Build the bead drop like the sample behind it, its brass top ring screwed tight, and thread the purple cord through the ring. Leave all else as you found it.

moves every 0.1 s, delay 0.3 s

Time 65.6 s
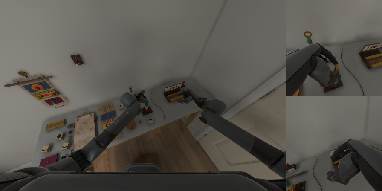C550 R569633354432568526530494595021t516520623i526572625m506544575r487540566e623585235 L507645358565576506534477409013t517474624i525433625m506455563r486457556e435620258 E500550

L502511500
L501509500
L500505500
hold
hold
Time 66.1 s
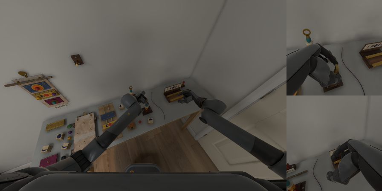C550 R569633354432568526530494595021t516520623i526572625m506544575r487540566e623585235 L508649359565576505534477409013t517474624i525433625m506455563r486457556e436620258 E500550

L500501500
L500502500
L500502500
L500501500500501500500
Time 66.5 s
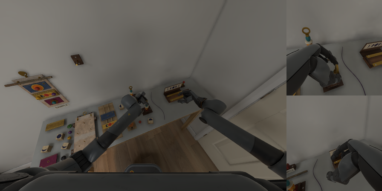C550 R569633354432568526530494595021t516520623i526572625m506544575r487540566e623585235 L508650359565576506534477409013t517474624i525433625m506455563r486457556e436620258 E500550

L500501501500508501500
L500501502501517501500
L501502504501527500500
L502502505500532500500
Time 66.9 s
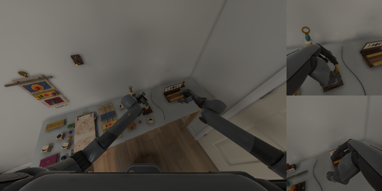C550 R569633354432568526530494595021t516520623i526572625m506544575r487540566e623585235 L508651359565576505534477409014t517475624i525433625m506455563r486457556e436620258 E500550

L501501504500529500500
L501500502500522500500
L501500501500513500500
hold
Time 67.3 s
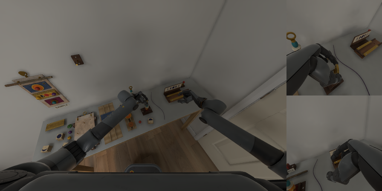C550 R569633354432568526530494595021t516520623i526572625m506544575r487540566e623585235 L508651360562576483501478402014t518475624i525434625m506455563r486457556e427614269 E500550

hold
hold
L500501500500499500500t500492498i499507498
L501501500500498500500t500497499i500502499
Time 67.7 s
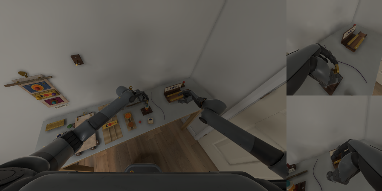C550 R569633354432568526530494595021t516520623i526572625m506544575r487540566e623585235 L508651360558576470480478405014t518475624i525433625m506455563r486457556e424609276 E500550

L501501500500497500500t500501500i500499500
Lt500501500i500499500
L500501499500498500500t500502500i500498500
L499499500500498500500t500502500i500498500
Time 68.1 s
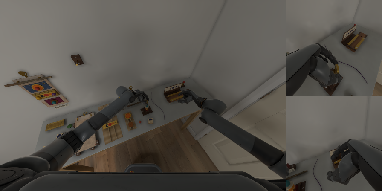C550 R569633354432568526530494595021t516520623i526572625m506544575r487540566e623585235 L508651360558576471481477404014t517475624i525433625m506455563r486457556e424609275 E500550

L495493503t500506500i500495500m500500502r500501502
L490486505500501500500t500505500m500501506r500501505
L486481507500502500500m500500506r500502508
L485480508500503500500i500498500m500500506
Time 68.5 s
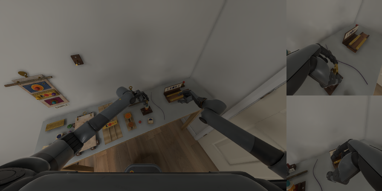C550 R569633354432568526530494595021t516520623i526572625m506544575r487540566e623585235 L508651360559576472484477404018t517477624i526431625m506455563r486457556e424610274 E500550

L487483507500503501500m500500506r500501505
L491488505500502501500r500500503
L495493503500501500500
Lm500500501
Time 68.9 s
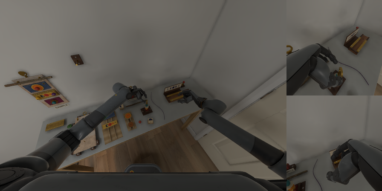C550 R569633354432568526530494595021t516520623i526572625m506544575r487540566e623585235 L503644363558576471482477404024t517482624i526427625m506456570r487460563e421607276 E500550

Lr500500501
Lt500499500
hold
Lt500503500i500495501m500500504
